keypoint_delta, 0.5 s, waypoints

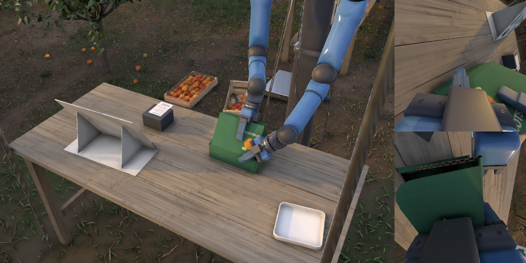R 171 992 1246, -25 89 -39, -47 -46 -75, 77. L 157 1039 1144, -75 65 12, -34 -53 78, 0. Base. Camera 1120, -2 61 79, 100 3 0

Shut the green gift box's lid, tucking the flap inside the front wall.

R496502492497494495510515520 L504511507499499497499499497 B500500500
